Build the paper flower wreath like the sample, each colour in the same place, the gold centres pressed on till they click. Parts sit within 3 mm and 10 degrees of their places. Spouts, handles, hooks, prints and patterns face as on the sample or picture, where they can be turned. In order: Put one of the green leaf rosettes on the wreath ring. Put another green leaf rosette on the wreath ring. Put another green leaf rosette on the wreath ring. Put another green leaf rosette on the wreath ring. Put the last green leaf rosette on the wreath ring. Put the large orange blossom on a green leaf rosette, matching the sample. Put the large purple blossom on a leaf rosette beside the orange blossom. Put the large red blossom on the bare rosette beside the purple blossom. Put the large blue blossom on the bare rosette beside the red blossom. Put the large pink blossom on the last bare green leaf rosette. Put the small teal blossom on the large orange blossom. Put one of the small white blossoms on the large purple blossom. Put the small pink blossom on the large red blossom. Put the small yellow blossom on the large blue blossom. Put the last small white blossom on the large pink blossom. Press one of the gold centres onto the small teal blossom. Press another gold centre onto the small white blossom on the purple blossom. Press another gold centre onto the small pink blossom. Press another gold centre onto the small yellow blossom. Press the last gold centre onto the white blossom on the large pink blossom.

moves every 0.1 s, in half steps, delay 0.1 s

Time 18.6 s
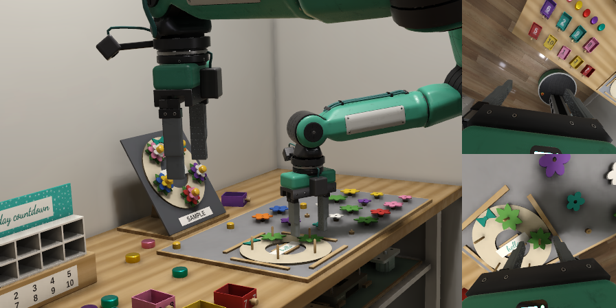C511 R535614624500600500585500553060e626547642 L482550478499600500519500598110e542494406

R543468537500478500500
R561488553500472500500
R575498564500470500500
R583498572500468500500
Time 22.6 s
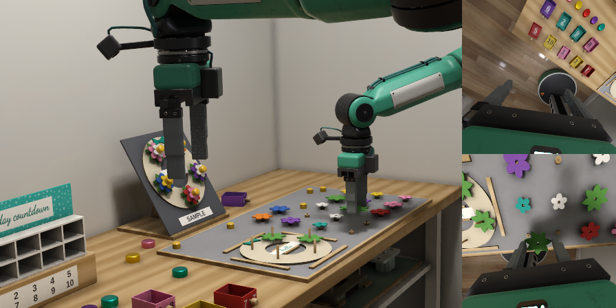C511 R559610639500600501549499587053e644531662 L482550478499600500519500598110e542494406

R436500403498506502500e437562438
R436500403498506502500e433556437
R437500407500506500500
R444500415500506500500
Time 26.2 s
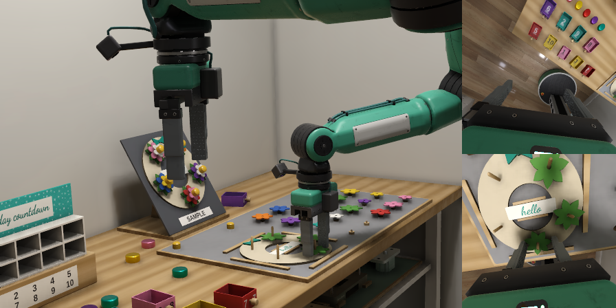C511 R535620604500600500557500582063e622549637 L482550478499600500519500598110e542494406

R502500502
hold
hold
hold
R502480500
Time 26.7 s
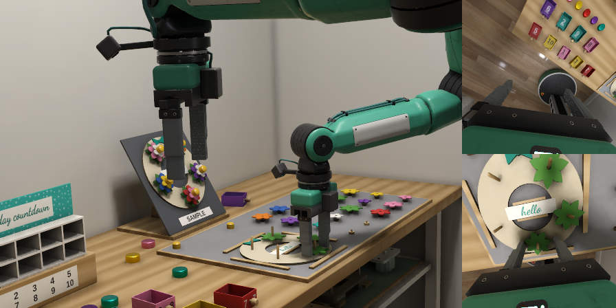C511 R535620605500600500557500582060e622549637 L482550478499600500519500598110e542494406

R504460503
R507448514
R512450529500502500503
R522468552500506500500
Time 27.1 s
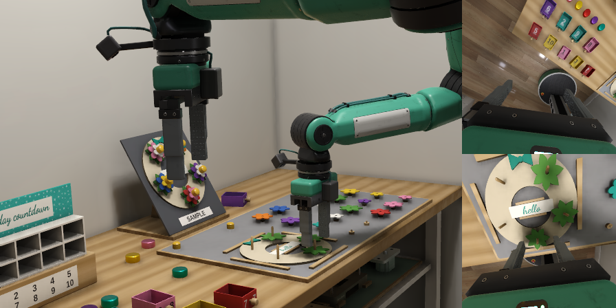C511 R536612606500600500557500582060e624548640 L482550478499600500519500598110e542494406

R530488574500508500500e533476548
R536498591500506500500
R540500602500506500500
R544500605500508500500
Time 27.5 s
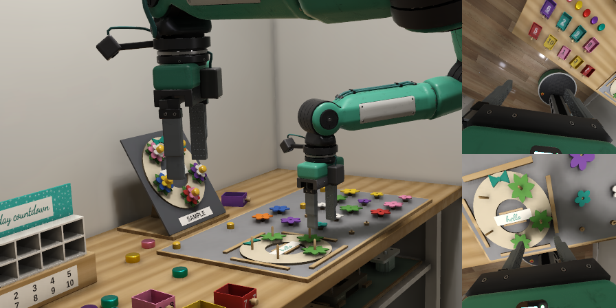C511 R542610622500600500561500579063e632542651 L482550478499600500519500598110e542494406

R542500605500508500500
R542498605500506500500
R542498605500506500500
R542500605502508500500
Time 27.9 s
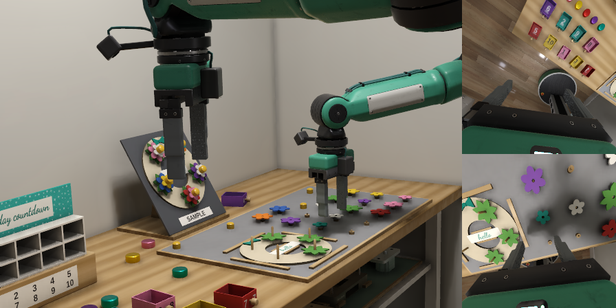C511 R551610643500600499565500576063e642533662 L482550478499600500519500598110e542494406

R544500605502508500500
R543500607500506500500
R542502605500506500500
R538512596502508500500
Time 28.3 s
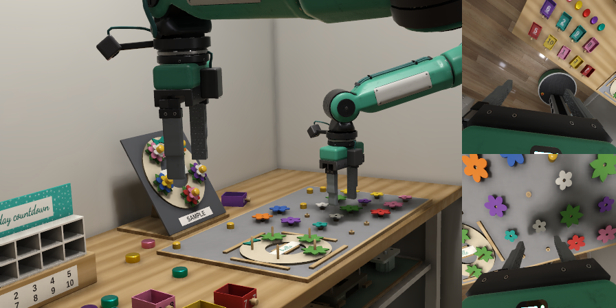C511 R559610665500600499568501573063e648524670 L482550478499600500519500598110e542494406

R534522581502508500500
R525524558
R517518536500504500500
R509510516
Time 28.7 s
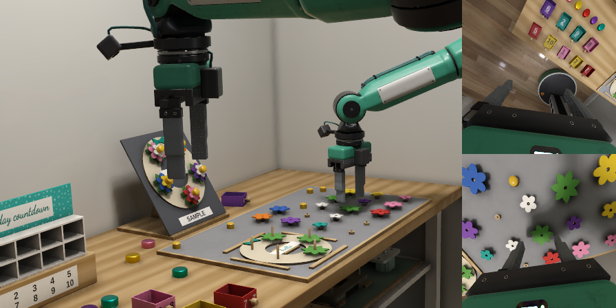C511 R565614680500600500572500570063e650521672 L482550478499600500519500598110e542494406

hold
hold
hold
hold
hold
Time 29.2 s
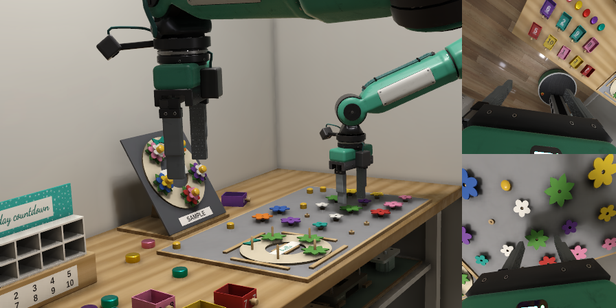C511 R566615682500600500572500569063e650521672 L482550478499600500519500598110e542494406

R501498496
hold
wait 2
R502510498500498500500
R500520498
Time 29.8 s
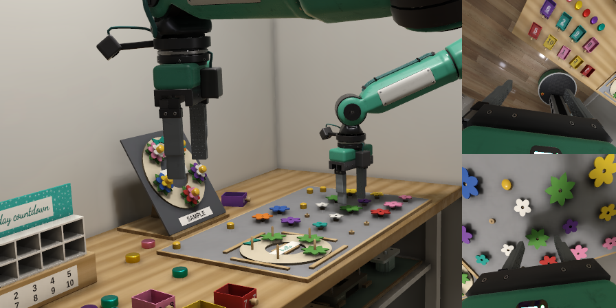C511 R566615681500600500572500569063e650521672 L482550478499600500519500598110e542494406

R500522498
R500518500
R502512500
hold
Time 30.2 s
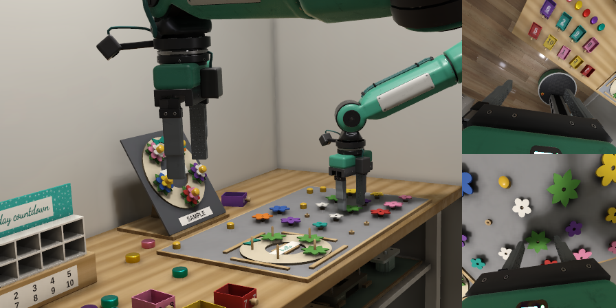C511 R565620681500600500572500570063e649523670 L482550478499600500519500598110e542494406

R502500498
R502500498500500500487
hold
hold
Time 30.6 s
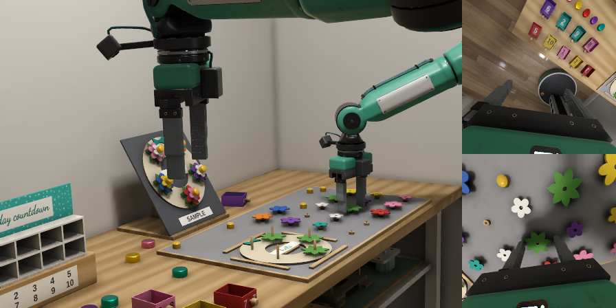C511 R566620681500600500572500570053e648523670 L482550478499600500519500598110e542494406

hold
R502498500502500500496
hold
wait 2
R500482500
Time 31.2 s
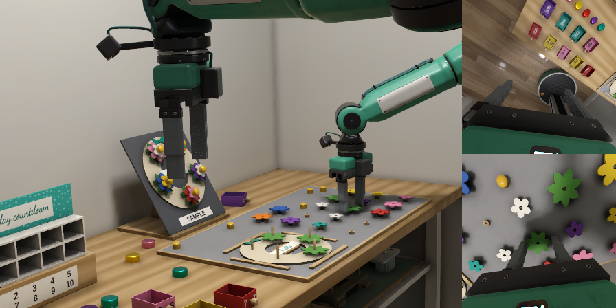C511 R566620681500600501572500570053e649523670 L482550478499600500519500598110e542494406

R498466498
R494452489
R487452473498498500500
R473468452498496500500
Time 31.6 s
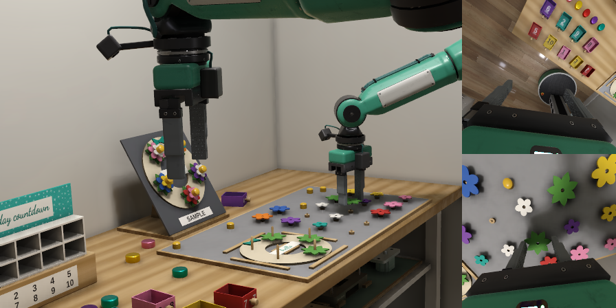C511 R564613679500600501572500570053e650521672 L482550478499600500519500598110e542494406

R461488431500494500500
R451498412500494502500
R446498403500494502500
R443498399498494500500
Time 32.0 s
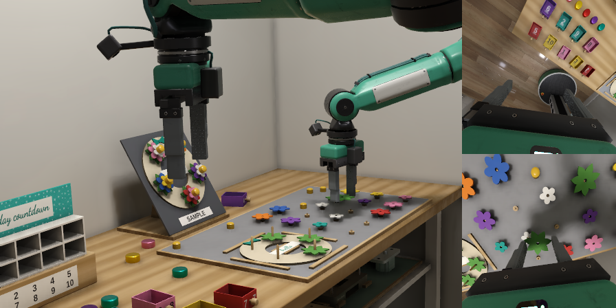C511 R556610665500600500569500573053e644528667 L482550478499600500519500598110e542494406

R445500401498494500500
R444500403
R445498401500494502500
R445498401500494500500
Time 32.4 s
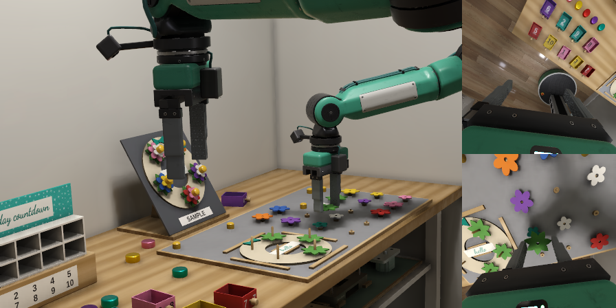C511 R544610644500600500566500575053e633538658 L482550478499600500519500598110e542494406

R443498399500494500500e434540452
R443500399500494500500
R443500400500494502500
R446500403500494502500
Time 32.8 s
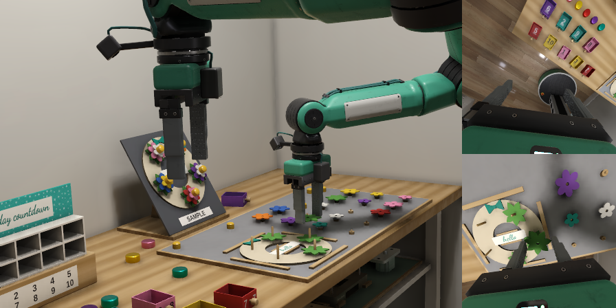C511 R532611623500600500563500578053e620546647 L482550478499600500519500598110e542494406

R446498403500494500500
R451500410498494500500
R457502422
R470504447500496500500
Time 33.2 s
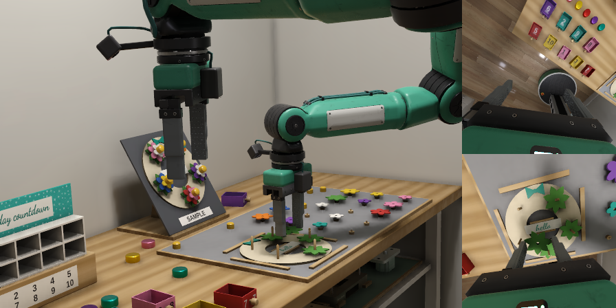C511 R520611604500600500559500580053e607551635 L482550478499600500519500598110e542494406

R483502466
R495502487
R501500496
hold
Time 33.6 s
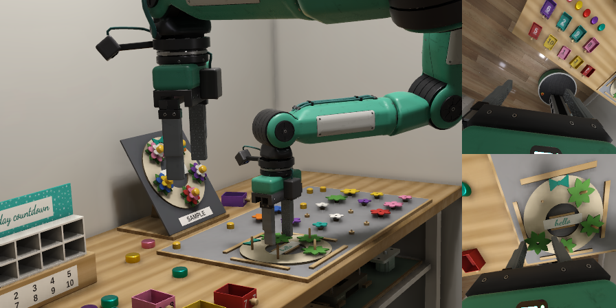C511 R517611597500600500558500581053e604551631 L482550478499600500519500598110e542494406

hold
hold
hold
R501498504
hold
